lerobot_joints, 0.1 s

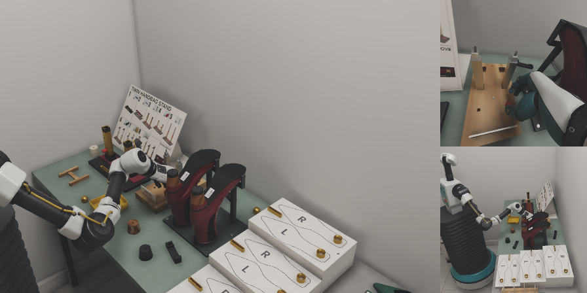R joints 7 46 99 13 -73 85, 487 -534 91, 32 12 -94, 35 -94 0, 30, tips 15 25 125, 24 69 126, 7 69 125, -10 40 66, -21 39 60. Torso joints 294. Base. Camera -808 -903 1076, 85 10 -52, 12 -99 0
{"j1.pos": 6.8, "j2.pos": 46.0, "j3.pos": 98.7, "j4.pos": 13.5, "j5.pos": -72.8, "j6.pos": 85.3, "grip.pos": 31, "thumb_x.pos": 14.7, "thumb_y.pos": 24.6, "thumb_z.pos": 124.6, "index_x.pos": 23.7, "index_y.pos": 69.0, "index_z.pos": 125.6, "middle_x.pos": 6.7, "middle_y.pos": 69.4, "middle_z.pos": 125.1, "ring_x.pos": -10.2, "ring_y.pos": 40.1, "ring_z.pos": 65.8, "little_x.pos": -21.2, "little_y.pos": 39.2, "little_z.pos": 59.6, "t1.pos": 294.2, "forward.pos": 0.0, "left.pos": 0.0, "turn_left.pos": 0.0}

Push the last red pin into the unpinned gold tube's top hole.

{"j1.pos": 6.7, "j2.pos": 45.8, "j3.pos": 98.4, "j4.pos": 13.2, "j5.pos": -72.4, "j6.pos": 85.3, "grip.pos": 31, "thumb_x.pos": 14.8, "thumb_y.pos": 25.1, "thumb_z.pos": 124.6, "index_x.pos": 24.1, "index_y.pos": 68.6, "index_z.pos": 125.6, "middle_x.pos": 6.8, "middle_y.pos": 68.8, "middle_z.pos": 125.0, "ring_x.pos": -10.2, "ring_y.pos": 40.0, "ring_z.pos": 65.8, "little_x.pos": -21.4, "little_y.pos": 39.1, "little_z.pos": 59.3, "t1.pos": 294.2, "forward.pos": 0.0, "left.pos": -0.1, "turn_left.pos": 0.0}
